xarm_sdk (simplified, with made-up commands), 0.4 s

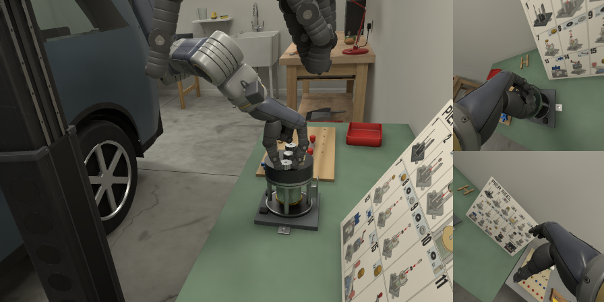R 369 -394 1248, 0 0 -100, 100 0 0, 96, tips 15 -12 123, 21 106 124, 4 106 125, -13 107 122, -28 104 102. L 432 -67 992, 0 -1 -100, -94 -34 0, 15, tips 15 -31 124, 24 -60 125, 5 -62 125, -10 -43 56, -22 -42 51. Base. Camera 389 -649 1288, -11 90 -42, 99 8 -8
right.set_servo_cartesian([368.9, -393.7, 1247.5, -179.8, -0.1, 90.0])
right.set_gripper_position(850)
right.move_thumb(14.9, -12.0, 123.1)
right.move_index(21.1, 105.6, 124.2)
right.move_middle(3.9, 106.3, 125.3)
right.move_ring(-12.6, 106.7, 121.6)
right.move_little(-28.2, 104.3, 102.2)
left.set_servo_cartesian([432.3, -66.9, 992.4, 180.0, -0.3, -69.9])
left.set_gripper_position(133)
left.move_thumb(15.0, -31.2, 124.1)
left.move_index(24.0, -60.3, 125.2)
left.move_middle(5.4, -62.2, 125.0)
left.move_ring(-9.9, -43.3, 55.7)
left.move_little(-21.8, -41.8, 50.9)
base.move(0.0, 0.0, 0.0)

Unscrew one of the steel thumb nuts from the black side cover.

right.set_servo_cartesian([368.9, -393.2, 1247.6, -179.8, -0.2, 90.0])
left.set_servo_cartesian([431.8, -65.2, 992.7, 180.1, 0.2, -51.3])
left.set_gripper_position(0)
left.move_thumb(18.5, -59.4, 112.0)
left.move_index(21.7, -46.5, 119.3)
left.move_middle(5.9, -47.7, 118.1)
left.move_ring(-10.0, -43.6, 55.5)
left.move_little(-21.0, -41.1, 51.5)
